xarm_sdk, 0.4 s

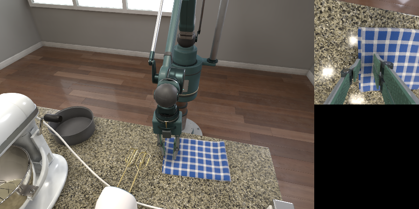R 932 48 27, -1 7 -100, -11 99 7, 39. Camera 1460 119 723, -75 -18 -63, -24 97 0
arm.set_servo_cartesian([931.6, 48.1, 26.7, 175.9, -0.1, -173.4])
arm.set_gripper_position(203)

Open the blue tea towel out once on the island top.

arm.set_servo_cartesian([929.9, -26.0, 25.5, 176.4, 0.1, -175.1])
arm.set_gripper_position(195)
